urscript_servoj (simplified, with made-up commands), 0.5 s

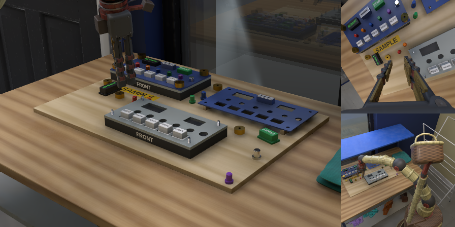R joints -44 33 21 61 2 54 -127, 592 543 103, 13 16 -98, -16 -97 -18, 37. Torso joints 51. Base. Camera -6 -603 589, 49 76 -42, 83 -55 -3
servoj([-0.7596, 0.5702, 0.3593, 1.0633, 0.0301, 0.9404, -2.2213])
rq_move(183)
set_torso([0.051])
set_base([0.000, 0.000, 0.0000])

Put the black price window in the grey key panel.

servoj([-0.8973, 0.8838, 0.2120, 0.7464, -0.1615, 1.1004, -2.4270])
set_base([0.000, 0.000, -0.0001])
